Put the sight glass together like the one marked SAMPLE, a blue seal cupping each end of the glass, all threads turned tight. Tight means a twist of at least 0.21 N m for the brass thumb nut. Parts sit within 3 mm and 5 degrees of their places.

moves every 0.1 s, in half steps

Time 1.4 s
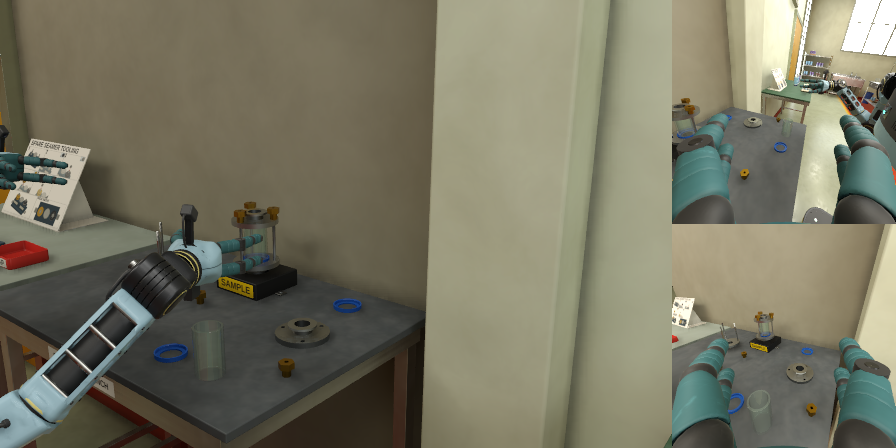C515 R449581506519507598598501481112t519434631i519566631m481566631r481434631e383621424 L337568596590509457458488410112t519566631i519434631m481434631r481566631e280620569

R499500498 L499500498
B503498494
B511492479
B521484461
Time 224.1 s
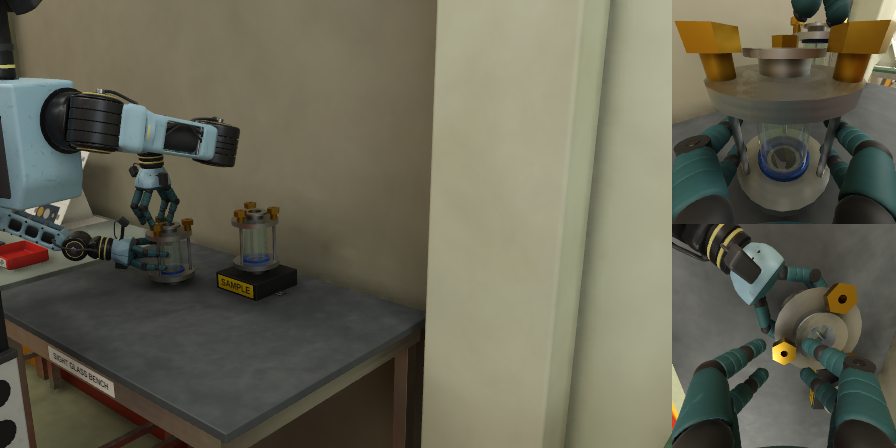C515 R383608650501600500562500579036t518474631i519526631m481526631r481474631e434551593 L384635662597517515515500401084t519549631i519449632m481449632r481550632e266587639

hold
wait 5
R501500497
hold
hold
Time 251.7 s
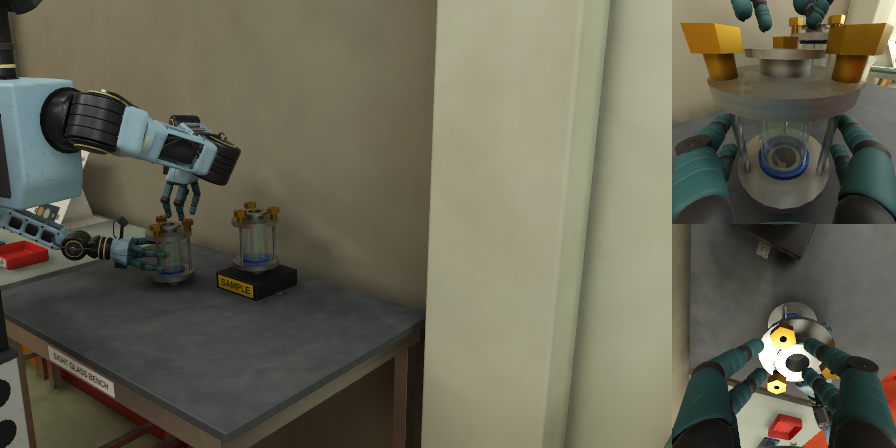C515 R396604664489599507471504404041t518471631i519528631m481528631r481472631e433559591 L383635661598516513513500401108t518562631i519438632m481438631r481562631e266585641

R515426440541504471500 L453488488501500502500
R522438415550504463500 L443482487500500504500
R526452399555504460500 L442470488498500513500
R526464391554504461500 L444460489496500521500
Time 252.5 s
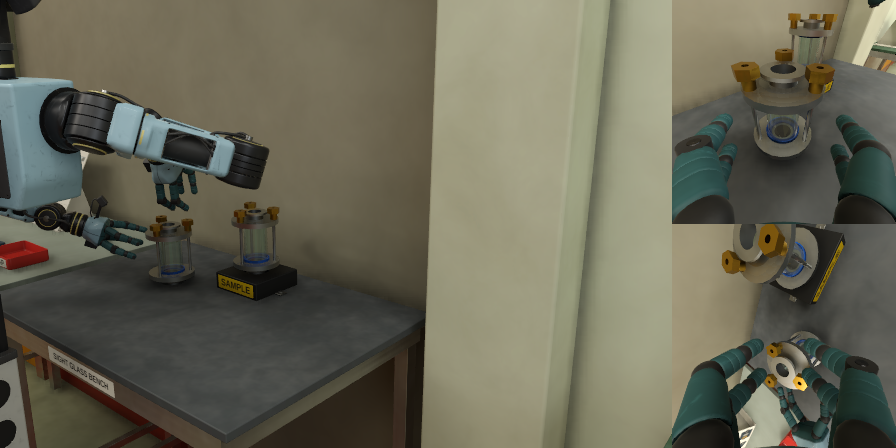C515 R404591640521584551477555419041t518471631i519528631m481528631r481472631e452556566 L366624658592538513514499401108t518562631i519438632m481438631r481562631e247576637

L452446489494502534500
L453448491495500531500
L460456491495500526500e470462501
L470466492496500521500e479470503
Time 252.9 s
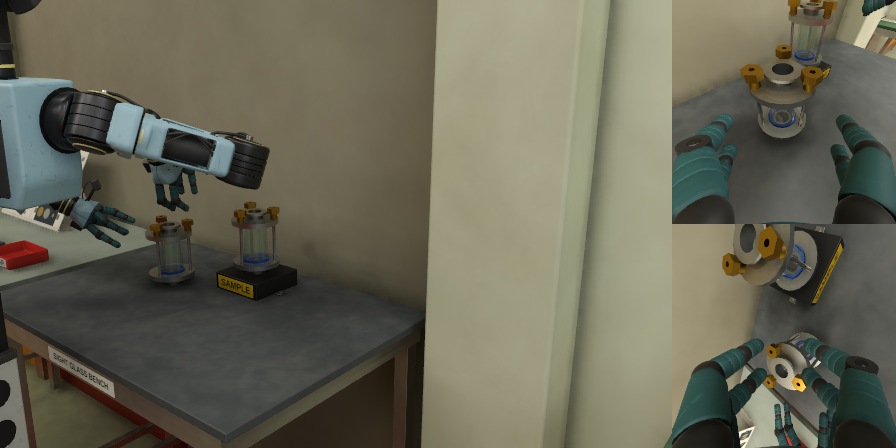C515 R404591640521584551478555419041t518471631i519528631m481528631r481472631e452556565 L359617657584553511514499401108t518562631i519438632m481438631r481562631e240569636

L483478494498500513500e490482503
hold
hold
hold
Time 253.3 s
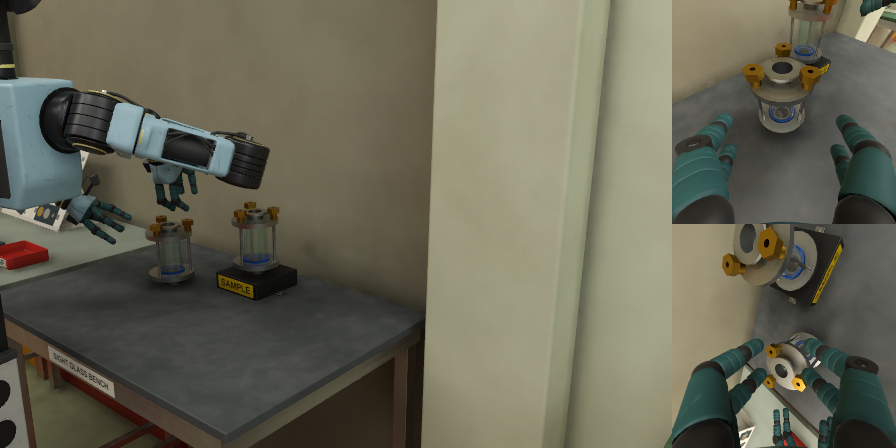C515 R404591640521584551478555419041t518471631i519528631m481528631r481472631e452556565 L357615657582556511514499401108t518562631i519438632m481438631r481562631e239566636

hold
hold
hold
hold
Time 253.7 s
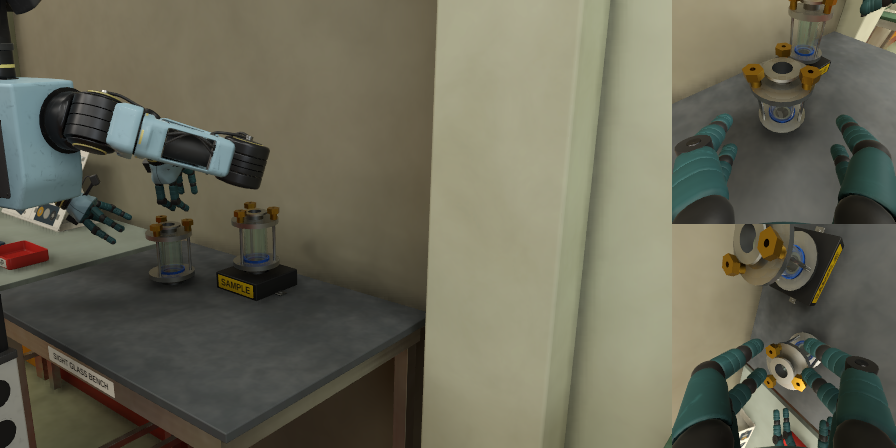C515 R404591640521584551478555419041t518471631i519528631m481528631r481472631e452556565 L357615657582556511514499401108t518562631i519438632m481438631r481562631e239566636

hold
hold
hold
hold
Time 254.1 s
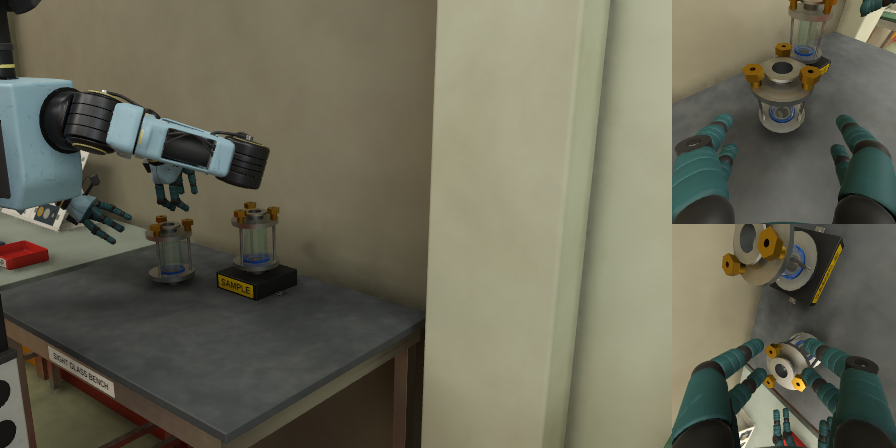C515 R404591640521584551478555419041t518471631i519528631m481528631r481472631e452556565 L357615657582556511514499401108t518562631i519438632m481438631r481562631e239566636

done
